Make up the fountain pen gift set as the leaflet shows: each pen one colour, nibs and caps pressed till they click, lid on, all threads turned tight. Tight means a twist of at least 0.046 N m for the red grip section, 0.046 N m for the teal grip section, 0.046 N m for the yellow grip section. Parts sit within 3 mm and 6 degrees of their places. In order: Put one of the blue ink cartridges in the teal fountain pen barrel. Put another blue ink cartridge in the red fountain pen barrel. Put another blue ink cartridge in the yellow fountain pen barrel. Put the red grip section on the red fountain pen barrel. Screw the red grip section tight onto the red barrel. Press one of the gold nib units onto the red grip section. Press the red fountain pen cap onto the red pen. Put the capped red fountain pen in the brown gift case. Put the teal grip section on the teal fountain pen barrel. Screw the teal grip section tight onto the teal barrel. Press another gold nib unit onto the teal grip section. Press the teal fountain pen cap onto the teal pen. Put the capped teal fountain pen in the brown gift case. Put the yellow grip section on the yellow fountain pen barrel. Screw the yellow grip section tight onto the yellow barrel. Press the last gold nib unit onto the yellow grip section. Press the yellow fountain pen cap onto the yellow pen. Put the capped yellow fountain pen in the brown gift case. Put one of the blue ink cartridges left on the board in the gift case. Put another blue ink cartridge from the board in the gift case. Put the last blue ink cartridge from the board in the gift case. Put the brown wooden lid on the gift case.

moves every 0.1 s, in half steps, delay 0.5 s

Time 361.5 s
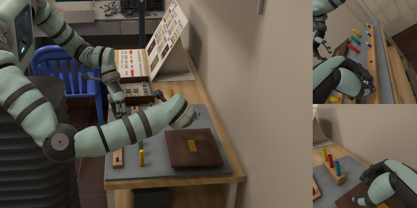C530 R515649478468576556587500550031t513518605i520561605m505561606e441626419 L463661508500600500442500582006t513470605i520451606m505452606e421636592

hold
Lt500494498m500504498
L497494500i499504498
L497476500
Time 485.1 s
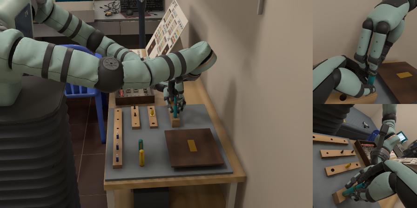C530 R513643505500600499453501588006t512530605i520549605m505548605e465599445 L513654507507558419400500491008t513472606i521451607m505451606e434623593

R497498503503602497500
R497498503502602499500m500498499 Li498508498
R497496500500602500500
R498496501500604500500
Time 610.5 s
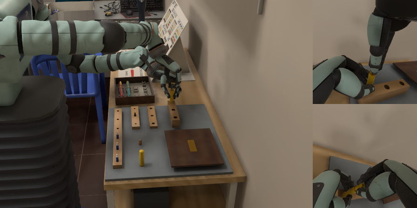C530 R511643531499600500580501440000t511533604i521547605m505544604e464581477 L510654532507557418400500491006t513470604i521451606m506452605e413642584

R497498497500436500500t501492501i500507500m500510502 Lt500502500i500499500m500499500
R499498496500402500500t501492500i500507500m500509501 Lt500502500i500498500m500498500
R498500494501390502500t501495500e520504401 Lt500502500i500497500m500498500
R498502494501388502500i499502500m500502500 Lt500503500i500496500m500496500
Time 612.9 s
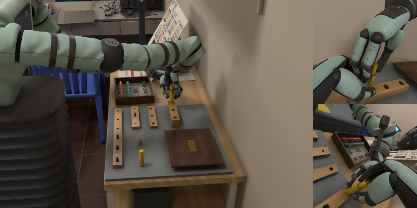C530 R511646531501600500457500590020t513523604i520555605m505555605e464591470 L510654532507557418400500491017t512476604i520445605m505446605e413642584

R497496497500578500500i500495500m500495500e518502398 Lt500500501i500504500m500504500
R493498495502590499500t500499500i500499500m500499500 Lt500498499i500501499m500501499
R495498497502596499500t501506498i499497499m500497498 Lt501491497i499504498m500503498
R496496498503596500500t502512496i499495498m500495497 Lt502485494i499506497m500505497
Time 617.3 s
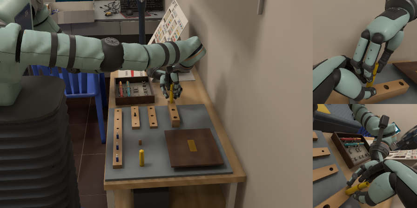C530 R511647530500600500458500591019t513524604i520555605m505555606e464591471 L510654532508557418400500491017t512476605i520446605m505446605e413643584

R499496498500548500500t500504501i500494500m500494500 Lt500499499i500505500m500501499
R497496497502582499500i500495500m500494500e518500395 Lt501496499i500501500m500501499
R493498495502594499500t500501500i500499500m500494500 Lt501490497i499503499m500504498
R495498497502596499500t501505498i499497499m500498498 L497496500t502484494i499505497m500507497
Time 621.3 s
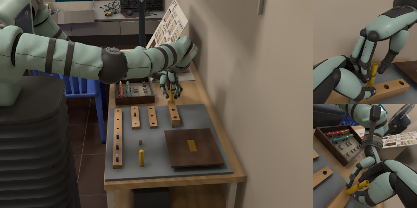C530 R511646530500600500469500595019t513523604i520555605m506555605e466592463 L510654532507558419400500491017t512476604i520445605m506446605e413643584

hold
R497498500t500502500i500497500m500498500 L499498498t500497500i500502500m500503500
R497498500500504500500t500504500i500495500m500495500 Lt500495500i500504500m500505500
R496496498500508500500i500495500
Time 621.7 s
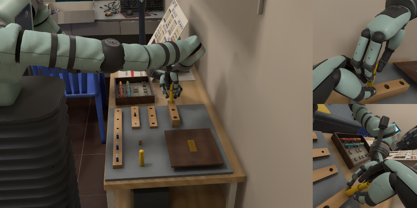C530 R511646530500600500458500591019t513523604i520555605m506555605e465591469 L510654532507558419400500491017t512476604i520445605m506446605e413643584

R497496497500514500500t500504500i500495500m500495500 Lt500495500i500504500m500505500
R497498497499542498500t500503500i500495500m500495500 Lt500495500i500504500
R496498495499574498500t500503500i500494500m500495500e516500402 Lt500499500i501500500m500501500
R495498494502590499500t500499500i500500499m500495500 L499498496t501494498i500502499m499503498
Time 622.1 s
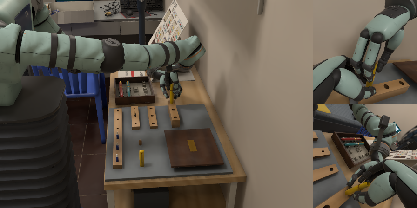C530 R511646531500600500459500591016t513525604i520553605m506553605e464591469 L510654532507558419400500491013t513474604i520447605m506448605e413643584

R495496497503596500500t500502499i500497499m500499499 Lt501487495i499505498m499506497
R494496500503596500500t502509497i499496498m499497498 Lt502483493i498507497m499508496
R496498501503594500500t503516495i499493498m499495497e506458495 Lt502484494
R496498501502594499500t503517494i498493497m499492496e502490511 Li499507497
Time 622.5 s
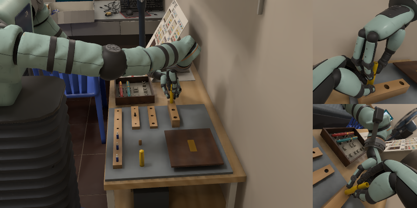C530 R511646531501600498490502600008t512527604i520548606m506548605e467592455 L510654532507558419400500491008t513471605i520449606m506451606e413643584

R498496501500600497500 Li499507498m500508497
R498496501500608497500t504514495m500491495 L499496498
R498496501500614497500m500490495
R500496503499614498500t506513496i499495499
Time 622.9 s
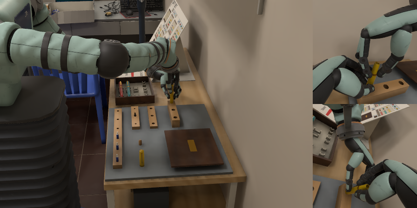C530 R510647530499600499559501581006t511529604i520546605m505547605e469582447 L510654532507558419400500491006t512470604i519450605m505451605e413642584

R500496503499614498500e478500606
R498496501497610497500
R497494500497574497500t507514495m499489495
R496494498499530498500 Lt505487495i499508497m499509495
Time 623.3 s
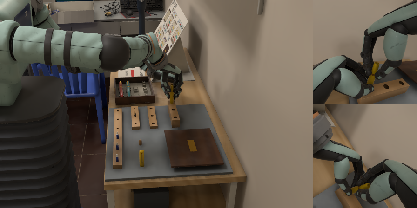C530 R510647530499600500599501513004t509530603i520544604m506549606e468583457 L510654532507558419400500491006t511469604i520450605m506451606e413643584

hold
Rt509514495i498494497m498489494
Lt507487496i498508497
hold
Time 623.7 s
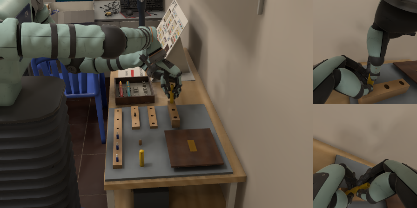C530 R511647531499600501582501442004t509530603i520545605m506548605e464583477 L510654532507558419400500491005t510468603i520450605m506451606e413643584

hold
R500498497t505512496i499496498m500490495
Rt501511496i499497499m500489494
Rt496510496i499496498m500492496
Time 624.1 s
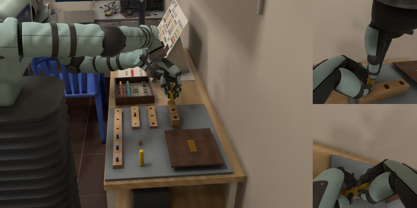C530 R511646531500600500580501440004t510530603i520545605m505548605e463583478 L510654532507558419400500491005t510468603i520450605m506451605e413643584

Rt496511496i499495498 Lt506485494
hold
R497496497500498500500t498506498i499497499m499494498 Lt504491497i499504499m499505498
R497496497500492500500t500501500i499500500m500498500 Lt500498500i500501500m500501500
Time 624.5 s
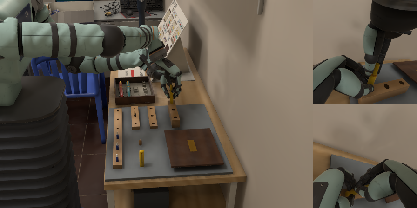C530 R511647531500600500580500440000t518533603i519543604m506548605e463583478 L510654532507558419400500491005t512469604i520451605m506452605e413643584

R496498495500490500500t501499500i500501500m500500499 Lt500501500i500499500m500499500
Rt501498500i500502500m501501499 L499496498t500501500i500499500m500498500
R497498497500480500500i500503500m500501499 Lt500501500i500498500m500497500
R499496498500438500500t500498500i500503500m500502500 Lt500502500i500497500m500497500
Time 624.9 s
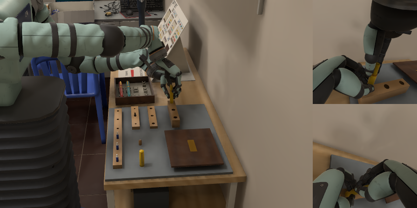C530 R511646531500600500580500441000t517533603i520542604m506548605e463583478 L510654532507558419400500491006t512470604i520451605m506452605e413643584

R497496497501402502500t498493501i501509501m500505500e525496410 Lt500503500i500496500m500496500
R496498495501390502500t496493501i501509501m500505500 Lt500503500i500498500
R498498494501388502500t496494501 L497496497500500500500t501503500m500497500
R499498496501388502500m500501500
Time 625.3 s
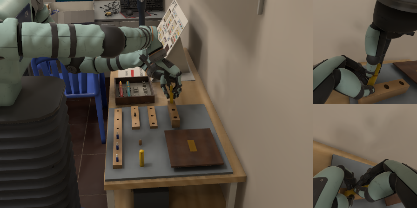C530 R511647531500600500586500450004t518531603i519544604m506550605e464583475 L510654532507558419400500491010t511472604i520449605m506450605e413643584

R499496498503390500500t498499500e503502442 Lm499499500
R499498498503396500500i500501500 Li500499500
R500496497501404502500
R502496499501404502500
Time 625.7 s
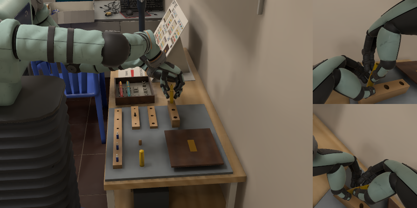C530 R511647531499600499596501526017t515525604i520553605m506555605e468583455 L510654532507558419400500491016t511475605i520446605m506446605e413642584

R500496500501400502500t499499500
R499496498503408500500m499501500
R497498500503422500500
R500498500500430500500
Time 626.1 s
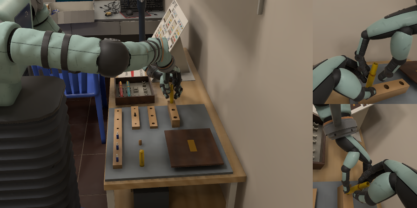C530 R511647530500600498548502588018t513524604i520555605m506554605e468585446 L510654532507558419400500491018t512476604i520446605m505445605e413643584

R497496500500444500500
R493496501500472500500m501500500
hold
R496496495
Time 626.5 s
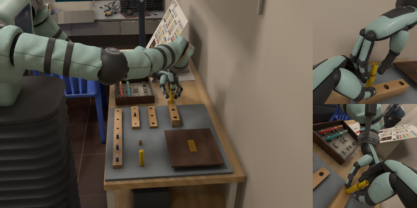C530 R511647530500600500482500598019t513523604i520555605m505555605e466593458 L510654532507558419400500491018t512476604i520445605m505445605e413643584

hold
hold
hold
R495496497
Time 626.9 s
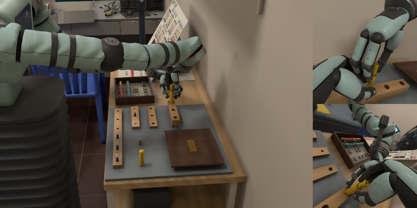C530 R511647531500600501457499590019t513523604i520555605m506555605e464591471 L510654532507557419400500491018t512476604i520445605m505445605e413643584

hold
hold
R492494497500502500500t500501500i500499500m500498500 L497498497t501498500i500502500m500502500
R492494497500504500500t500504500i500496500m500495500 L496498495t501495500i500505500m500505500
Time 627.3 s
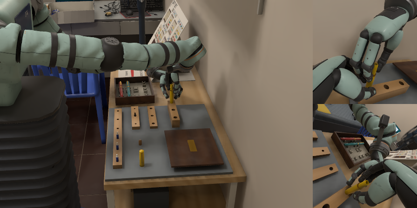C530 R511647531500600500457500590020t513523604i520555605m506555605e464591471 L510654532507558419400500491018t512476604i520445605m505445605e413643584

R495496497500506500500
R495498497500514500500t500504500i500496500m500495500 Lt500495500i500505500m500505500
R497498497499550498500t500504500i500496500m500495500 Lt500496500i500505500m500505500
R497496497499586498500i500496500m500495500e515496398 Lt500501500i500505500m500499500
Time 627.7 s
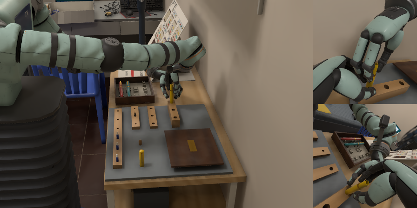C530 R511646531500600500458500591019t513523604i520555605m506555605e464591469 L510654532507558419400500491018t512476604i520445605m505445605e413643584

R496496495503598500500t500503500i500501500m500495500 L499496498500500500500t500495499i500503499m500502499
R495496497504598499500t500499500 Lt501488496i499504498m500505497
R494496500502596499500t501505499i499497499m499498499
R496496501502594499500t502511496i498492497m499496497e506466500 Lt501490496
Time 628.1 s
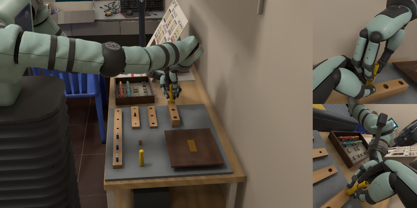C530 R511646531500600498476502597010t513528604i520551605m506549605e466593459 L510654532507557418400500491009t513472605i520450606m505450606e413643584

R497498503502596499500t502516494i498490497m499493495 Lt502489496i499504498m499505498
R498498501502602499500 Lt502487496i499505498
R498496501502610499500i498490497m500496498
R500496500499614498500t505511496i498489496m500499500 Lt502488496m500506497
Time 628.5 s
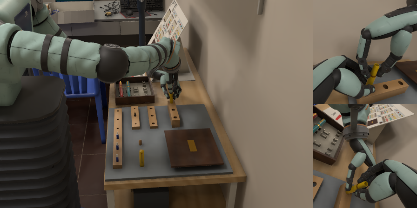C530 R510646530500600499549501587008t512529604i520551605m506546606e468584446 L510654531507558419400500491007t513471605i520452605m506450605e413642584

R500496500497614497500m500498499
R498496501497612497500
R496496501497602500500
R496494501497560500500t504511496i498493498m499497499 Li499506498m499508497
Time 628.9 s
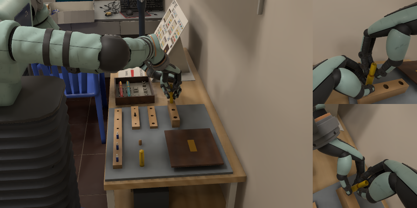C530 R510646530498600501596501527000t510533603i520551605m505541602e469582454 L510654532507557419400500491006t512470604i520452605m505450605e413643584

R496496498497520497500 Lt502489496
R496496498 Lt502487495i499507497
Ri499493498 Lm499509496
R497496500500498500500 Lt501491497i499505499m500506498
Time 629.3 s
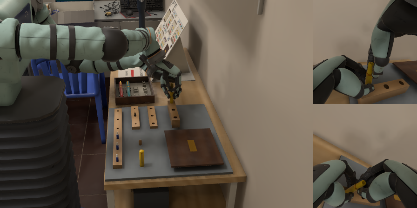C530 R510646530499600501585502447000t510534602i520547605m505542603e464583474 L510654532507557418400500491006t513469604i520451605m506450605e413642584

R497498500500494500500t503503499i500497499m500501500 Lt500497499i499501500m500502499
R497498500498490501500t503494501i500504499m501508501 Lt500501500i500499500m500499500
R497496500498492501500t502488502i500508500m501512502 Lt500502500i500499500m500499500
R497496500500486500500t503488502i500508500m501511502 Lt500502500i500498500m500498500
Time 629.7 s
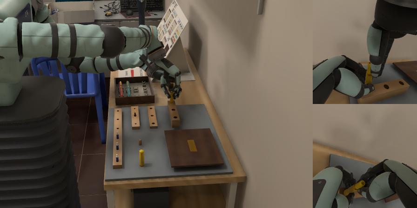C530 R510646530500600500580500440000t510536602i519547605m504542603e463583477 L510654532507558419400500491005t513469604i520452605m505450605e413642584

R499498498500446500500t503489502 Lt500503500i500498500m500498500
R497498497501406502500t501495501i500502500e526494414 Lt500503500i500497500m500497500
R498498494501390502500t500499500 Lt500503500i500497500m500498500
R498496494500388500500 Lt500503500
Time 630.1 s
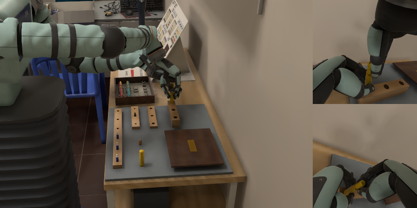C530 R510646531500600500583500444005t511532603i520550605m505549604e464583476 L510654532507557418400500491008t513470604i520450605m505448606e413642584

R497496497500388500500 Li500498500
R497498497501388502500
R499496498501394502500 L498496501
R502494499503402500500
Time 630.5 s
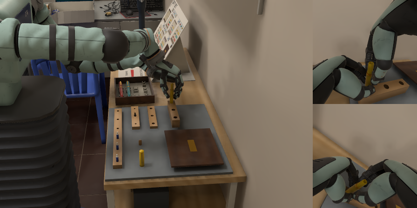C530 R510646531499600500600501501021t513522604i520556605m505555605e468583460 L510654532507557418400500491014t512474604i520447605m505445606e413642584

R502494499503406500500e494542502
R502496499501404502500
R500498500501406502500
R498496501501412502500
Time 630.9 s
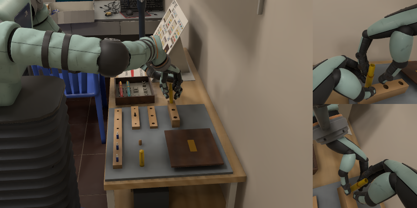C530 R510647530500600498566502575020t513523604i520556605m505555605e468584446 L510654532507557418400500491017t512475604i520446605m505445605e413642584

R500496500500418500500
R496496498502440499500
R492498499500474500500
hold
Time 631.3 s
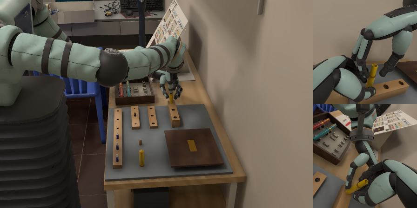C530 R511646530500600499500501600020t513523604i520556605m505555605e467593452 L510654532507558419400500491017t512475604i520445605m505445605e413643584

hold
R496496495499500498500
R497496497
Rt500503500i500498500m500496499 Lt500498501i500503500m500504500
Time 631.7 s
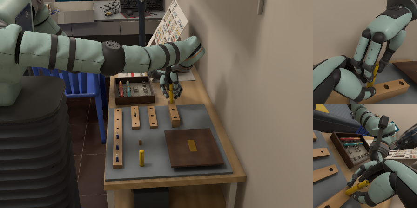C530 R510646531500600501457499590020t513523604i520556605m505555605e464592469 L510654532507557418400500491017t512475604i520445605m505445605e413643584

R497496500500502500500t500504500i500496500m500494499 L497498500t500497501i500505500m500506500
R499496498500506497500t500504500m500495500 Lt500496501i500505500
R497496497500508497500t500504500i500496500m500496500 Lt500495500i500505500m500506500
R497496497500516500500t500503500i500496500m500496500 Lt500494500i500506500m500506500
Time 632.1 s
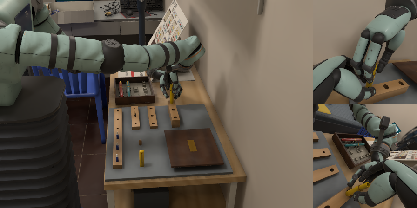C530 R511646530500600500457500590020t513523604i520556605m505555605e464592469 L510654532507557418400500491017t512475604i520445605m505445605e413643584

R500496497500550500500t500503500i500496500m500495500 Lt501494498i499503499m500503498
R497498497500584500500t500504500i500501500m500495500 Lt501487495i498506497m499505496
R493498495502596499500t500499500i500501500m500495500 L499498496t502480492i498509496m499508495
R495496497502598499500t500502499i500497499m500500499 Lt502480492i498510496
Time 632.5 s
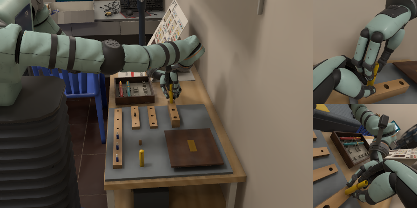C530 R511646531501600500460501592012t513527604i520552605m505550605e465592467 L510654532507557418400500491010t512473605i520450606m505450606e413643584

R494496500503596500500t501509497i499493498m499497498 Lm500509496
R494498502503596500500t502517494i498490497m499495496e505476496
R496498501502600499500t503518493i498490497m499493496
R498496501502606499500 Lt504482493
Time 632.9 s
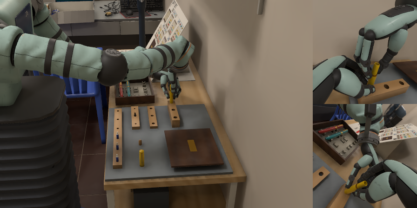C530 R511646530501600498514502599006t512529604i520552605m506544605e467592449 L510654532507557418400500491006t512470604i520451605m505452605e413643584

R500496503500612497500t506514495i498488496
R500496503499614498500m500496498
R498498501499614498500t507514495
R498498501497612497500m500495498
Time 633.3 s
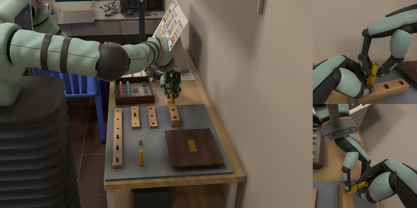C530 R510646530499600499578502563000t510533603i520550605m505541603e468586447 L510654532507557418400500491005t511470604i520452605m506452605e413643584

R498496501497598497500t506515494
R496496501497556497500 Lt506483493i498510496m498510495
Rm500494497
R497498497
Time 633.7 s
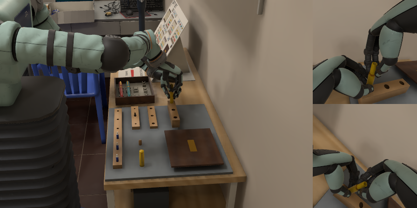C530 R511646530498600501598502482000t508534603i520547605m505541603e467586464 L510654532507558419400500491005t511469604i520451605m506452605e413643584

hold
R497496497m499493497
hold
Rt505514494
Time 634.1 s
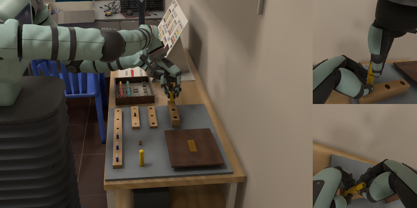C530 R511646531500600500580500440000t508535602i520546605m505542604e463586477 L510654533507557418400500491005t511469604i520451605m505451605e413643584

R497498500
hold
Rt505508497i499497498m499498498
Rt504497500i500504500m500507500
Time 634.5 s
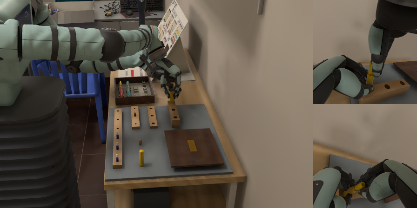C530 R511646530500600500580500440000t509535602i520545604m506542604e463586477 L510654533507558419400500491005t511469604i520451605m504451605e413643584

Rt503488502i501510501m500513501
Rt504486502i501510501m500513502 Lt507484494i498512495
Rt504486503i500508501m500508501
Ri500503500
Rt500499500
Lt503483493
